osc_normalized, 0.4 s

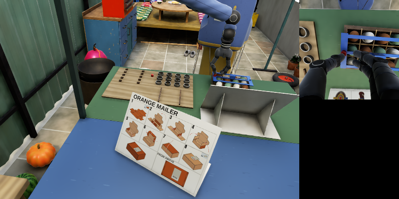R 607 80 947, 0 0 -100, -24 97 0, 22, tips 0 -24 178, 15 21 178, -15 21 178. Base. Camera 1977 146 1604, -75 -32 -59, -42 91 3

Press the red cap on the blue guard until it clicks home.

[0.019, -0.102, -0.041, 0.000, 0.000, 0.000, 0.73, 0.000, 0.011, -0.008, 0.000, 0.000, 0.000, 0.000, 0.000, 0.000, 0.000, 0.000, 0.000]
